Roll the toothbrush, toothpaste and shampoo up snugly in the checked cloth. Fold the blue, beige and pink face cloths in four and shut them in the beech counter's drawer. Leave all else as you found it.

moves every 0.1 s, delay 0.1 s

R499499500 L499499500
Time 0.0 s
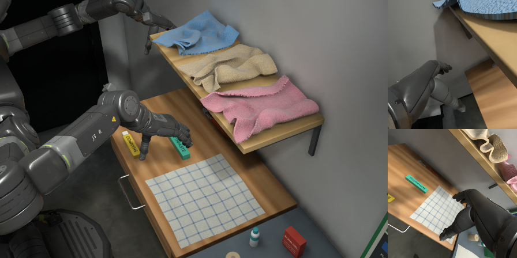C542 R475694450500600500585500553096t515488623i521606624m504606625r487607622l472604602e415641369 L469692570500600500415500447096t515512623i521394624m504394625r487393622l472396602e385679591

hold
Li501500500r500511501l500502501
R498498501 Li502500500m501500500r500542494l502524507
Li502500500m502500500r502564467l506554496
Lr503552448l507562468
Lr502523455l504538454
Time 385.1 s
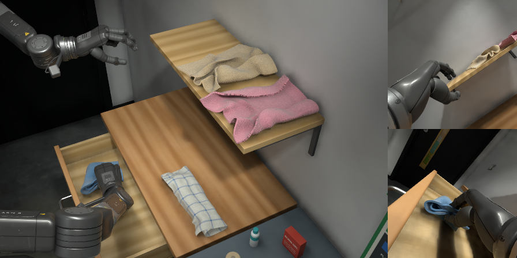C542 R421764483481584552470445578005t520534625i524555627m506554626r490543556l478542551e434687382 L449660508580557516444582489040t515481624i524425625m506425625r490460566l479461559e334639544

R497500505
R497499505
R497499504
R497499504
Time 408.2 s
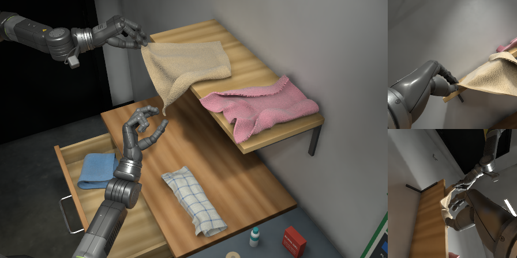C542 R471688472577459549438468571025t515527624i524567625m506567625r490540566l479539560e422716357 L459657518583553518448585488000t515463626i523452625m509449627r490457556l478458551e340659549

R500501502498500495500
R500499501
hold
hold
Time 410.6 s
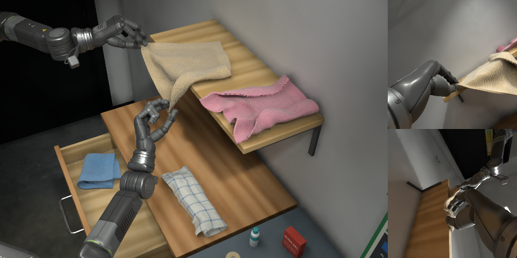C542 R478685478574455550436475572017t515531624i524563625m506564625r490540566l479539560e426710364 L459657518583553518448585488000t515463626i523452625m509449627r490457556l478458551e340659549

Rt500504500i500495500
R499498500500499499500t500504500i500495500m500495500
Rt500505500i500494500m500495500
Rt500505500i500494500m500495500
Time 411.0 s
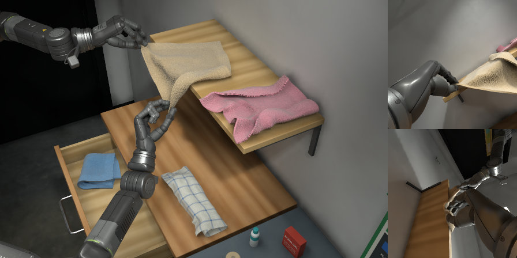C542 R478685478573454551435475572007t515536625i524557626m506558625r490540566l479539560e426709364 L459657518583553518448585488000t515463626i523452625m509449627r490457556l478458551e340659549

Rt500505500i500494500m500495500
Rt500506500i499492499m500495500
Rt500508499i499491498m500494500
Rt499504498m500493499
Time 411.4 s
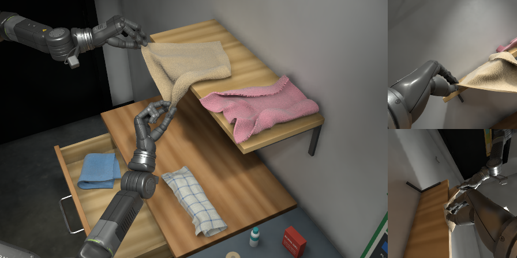C542 R478685478573454551435476572003t516537626i525554627m507555627r490540566l479539560e427709364 L459657518583553518448585488000t515463626i523452625m509449627r490457556l478458551e340659549

Rt499504498i499495498m500492498
Rt500515495i497492497m499493496r500500499l500500499
Rt501524492i496488495m499492494r500500497l500500497
Rt502530489i495485495m498489493
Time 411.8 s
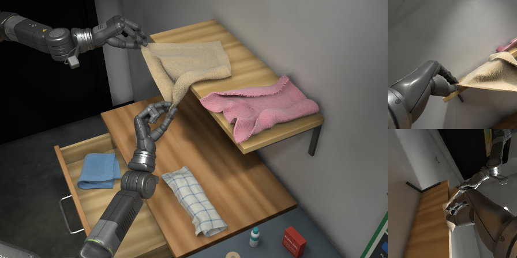C542 R478685478573454551435476572002t516536626i526553626m507552627r490540566l479539559e427709364 L459657518583553518448585488000t515463626i523452625m509449627r490457556l478458551e340659549

Rr500500497l501500497
R498499500r500500497l501501498
Rr500500497l501501498
R498499500r500500497l500500498
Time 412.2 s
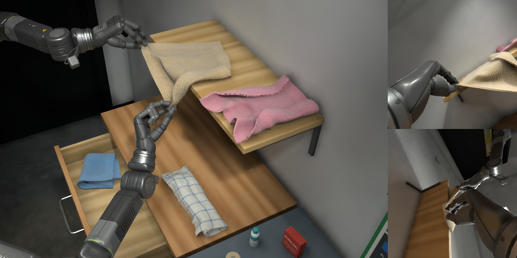C542 R478685478573454551435476572001t516537626i527552626m506554627r490540562l479540556e427709364 L459657518583553518448585488000t515463626i523452625m509449627r490457556l478458551e340659549

R498498500r500500497l500500498
R498498500l500500498
R498498500r500501497l500501498
R498498500l500501498
hold
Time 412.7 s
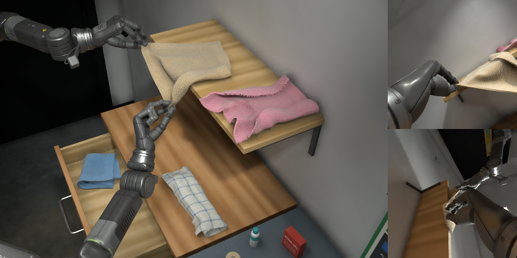C542 R478685478573454551435476572001t516537626i527552626m506554627r491540558l479540553e427709364 L459657518583553518448585488000t515463626i523452625m509449627r490457556l478458551e340659549

Rr499501499l500501499
hold
Rr499502499
hold
hold
hold
R499499500
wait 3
R498497499500500502500
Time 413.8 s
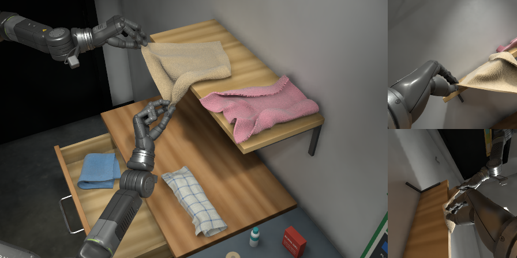C542 R477685478573454551435476572001t516537626i527552626m506554627r490543556l478542551e427710364 L459657518583553518448585488000t515463626i523452625m509449627r490457556l478458551e340659549

R498495498500499504500
R497492496500499507500
R496489494501499511500 L498498499
R495487494501498514500 L496498499
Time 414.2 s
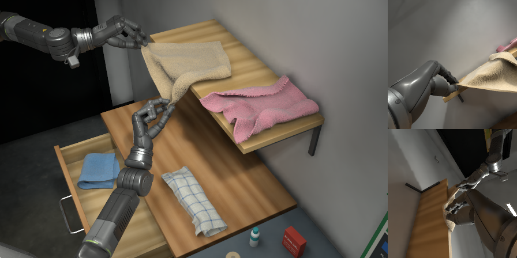C542 R477683478576460551436470571001t516537626i527551626m506555627r490543556l478542551e426710363 L459657518583553518448585488000t515463626i523452625m509449627r490457556l478458551e340659549

R494485494501497516500 L495498499
R494483494502497518500e491517500 L495498500
R493484495502497517500e485531511 L495498500
R492485497501497516500e477545527 L495499500
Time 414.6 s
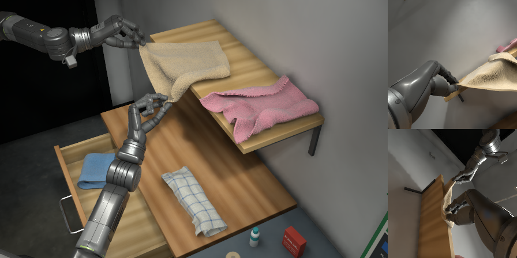C542 R475678475581479554443454568001t515537626i527551626m506554627r490543556l478542551e424714361 L458657518583553518448585488000t515463626i523452625m509449627r490457556l478458551e339659550

R492486497501497514500e470549542 L495499500
R494487495502498514500e470540547 L494498500
R495485493502498516500 L493497500
R495485494501498518500e488510534 L492498500
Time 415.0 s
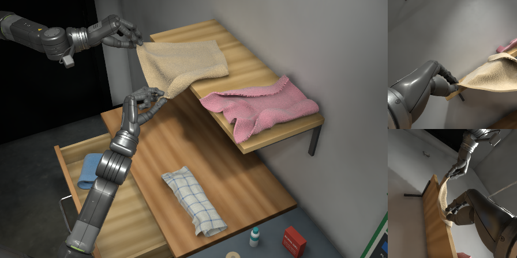C542 R473673474582496557452441565001t515537626i527551626m506554627r490543556l478542551e412732376 L456657518583553518448585488000t515463626i523452625m509449627r490457556l478458551e337659550

R493484495501498518500e497501525 L491498499
R493485497501498518500e503495516 L491498499
R493485497502498518500e507491511 L490498500
R492485498502497518500e509489509 L489498500
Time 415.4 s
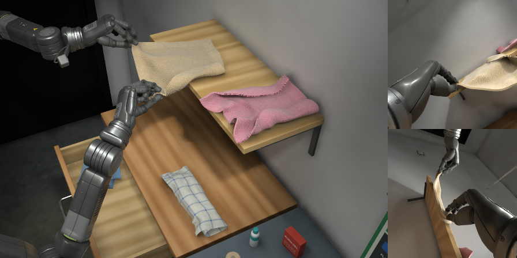C542 R470668473578516560468429562001t515537626i527551626m506554627r490543556l478542551e410734387 L452656518583553518448585488000t515463626i523452625m509449627r490457556l478458551e335659551

R491485498502497517500e509488510 L488498500
R492486498501498516500 L488498500
R493488499501498514500 L489498500
R494491500501498511500 L491499500
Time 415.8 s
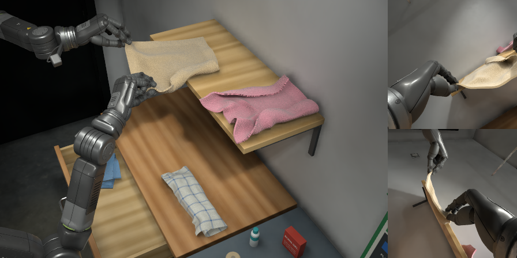C542 R467663472570534563484421560001t515537626i527551626m506554627r490543556l478542551e413729392 L448656518583553518448585488000t515463626i523452625m509449627r490457556l478458551e331659553

R496493499501499507500 L494498500
R498495499500499504500 L497498499
hold
R499499499500500500500
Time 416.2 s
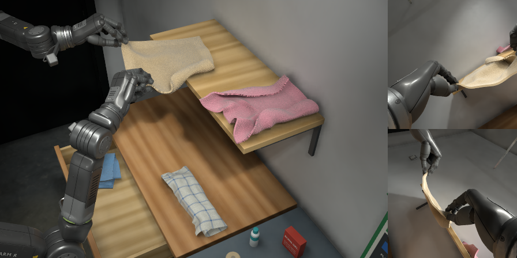C542 R465661473565540565491420559001t515537626i527551626m506554627r490543556l478542551e414727396 L446656519583553518448585488000t515463626i523452625m509449627r490457556l478458551e329659554

L499499499
hold
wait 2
R499499498 L500499498
hold
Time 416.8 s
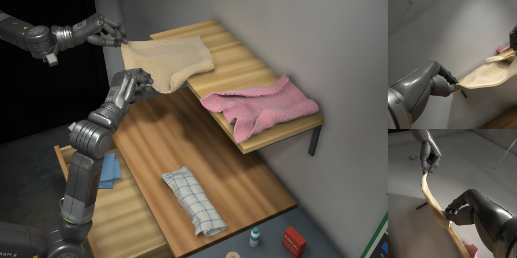C542 R465661473565540565491420559001t515537626i527551626m506554627r490543556l478542551e414727396 L446656519583553518448585488000t515463626i523452625m509449627r490457556l478458551e329659554

hold
hold
R499498499500500502500 L498499499
R497497500501499504500 L496499499
R495495500501499506500 L493498500
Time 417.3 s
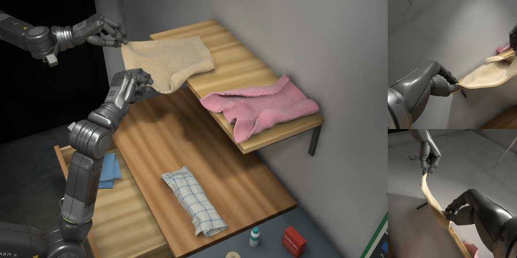C542 R465661472564541565492419559001t515537626i527551626m506554627r490543556l478542551e414727396 L445656519583553518448585488000t515463626i523452625m509449627r490457556l478458551e329659554

R492494501501499508500 L490498501
R490493502502498511500 L487498502e487498504
R489493503502498513500 L485499503
R488493503501498514500 L485498504501500500500
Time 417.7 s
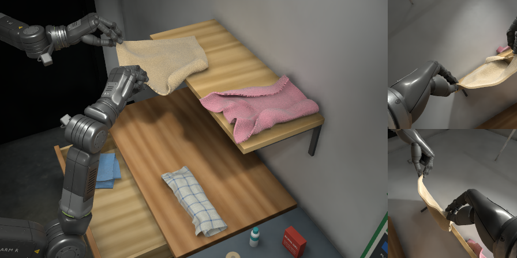C542 R461659473557548567502418557001t515537626i527550626m506554627r490543556l478542551e415725400 L441656520583553518448585488000t515463626i523452625m509449627r490457556l478458551e326659555

R486494504501498513500 L484499504
R486495504502498512500e500494510 L483499504500500501500
R486496504502498511500 L483499505
R485496504501498510500 L483498504
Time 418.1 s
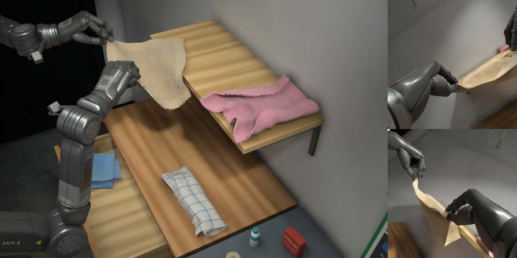C542 R456658476545556570516418555001t515537626i526550626m506554627r490543556l478542551e415722405 L434656522582554518447584488000t515463626i523452625m509449627r490457556l478458551e319659556

R485497505500498508500e491497521 L483498504500500501500
R485498506500499507500e486499527 L483498505
R484498506500499506500e484499528 L482499506
R483499506500499504500e485499523 L482500507500500501500
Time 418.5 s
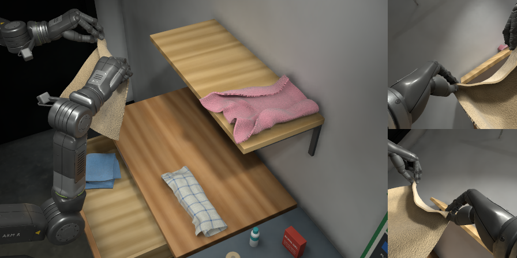C542 R449657479536560571525420555001t515537626i526550626m506554627r490543556l478542551e411721413 L427656525582554518447584488000t515463626i523452625m509449627r490457556l478458551e311660558

R483498506499500502500e486499520 L482499506
R482500507e485500518 L480499506500500502500
R479501508499500501500e484501517 L478501507
R477503509e481503516 L476503510500500502500
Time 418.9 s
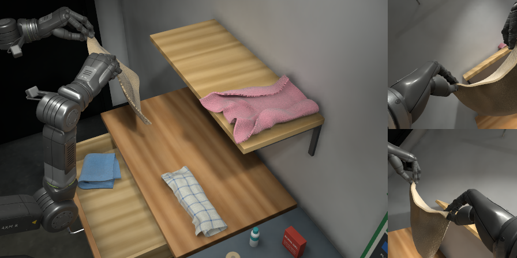C542 R441658482534562571527422556001t515537626i526550626m506554627r490543556l478542551e405721422 L419656528581556518445583488000t515463626i523452625m509449627r490457556l478458551e302662558

R476504510499500500500e480505515 L475505510499500502500
R476505510e479506514 L475507510499500503500
R482505507e484505510 L479508510
R491502503e492502504 L487504505
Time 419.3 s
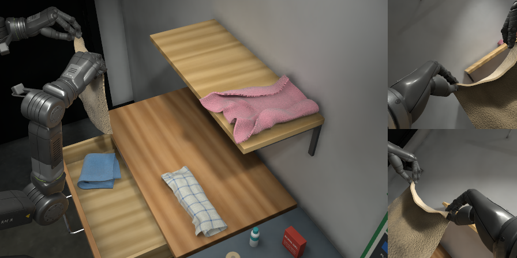C542 R431660487534563570527422557001t515537626i526550626m506554627r490543556l478542551e396723429 L408659533579559518442581487000t515463626i523452625m509449627r490457556l478458551e289666558

R498500500 L496501500500501501500
L500499498
hold
hold
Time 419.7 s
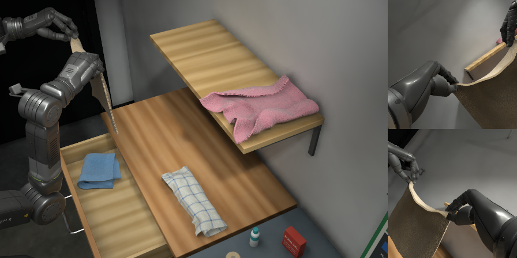C542 R430661488534563570527422557001t515537626i526550626m506554627r490543556l478542551e394723430 L406660534578560517442580488000t515463626i523452625m509449627r490457556l478458551e285668557

L499498499
hold
hold
hold
